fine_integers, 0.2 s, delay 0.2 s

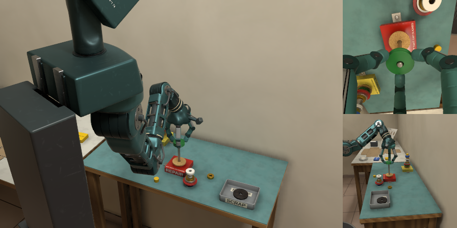R 496 220 139, 0 -1 -100, -95 30 0, 41, tips 0 -28 152, 25 14 152, -25 15 152. Base. Camera -330 -638 949, 59 64 -50, 73 -68 -2
49610,22046,13924,18542,-25289,64,4083,0,-2795,15208,2496,1441,15200,-2544,1469,15223,0,0,0

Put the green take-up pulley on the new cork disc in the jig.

49604,22066,10575,18534,-25298,67,2609,0,-1812,14866,1315,781,14761,-1234,720,14709,-2,0,1
